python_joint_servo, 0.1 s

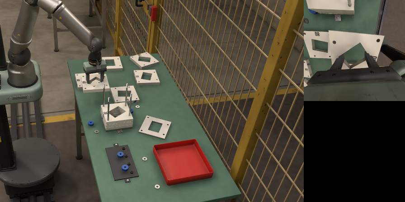R joints 36 14 5 116 -1 50 -127, 406 -224 121, 0 0 -100, -99 -12 0, 64. Torso joints 485. Base. Camera 105 -1836 1281, 29 74 -61, 95 -29 10
arm.servo_j([0.630, 0.240, 0.091, 2.025, -0.025, 0.874, -2.220])
arm.gripper.move(0.064)
torso.move(0.485)
base.move(0.000, 0.000, 0.000)

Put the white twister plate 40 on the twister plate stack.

arm.servo_j([0.641, 0.189, 0.089, 1.924, -0.020, 1.034, -2.244])
arm.gripper.move(0.073)
